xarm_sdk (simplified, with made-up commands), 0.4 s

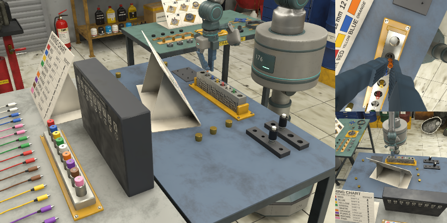R 511 40 117, -3 0 -100, -100 0 3, 8. Base. Camera 1344 1219 726, -40 -77 -50, -88 48 -2
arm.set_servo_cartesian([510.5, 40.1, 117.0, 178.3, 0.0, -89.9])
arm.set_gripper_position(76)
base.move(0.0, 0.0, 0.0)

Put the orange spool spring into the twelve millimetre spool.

arm.set_servo_cartesian([510.6, 39.9, 98.3, 178.3, 0.0, -89.9])
arm.set_gripper_position(2)
base.move(0.0, 0.2, 0.0)
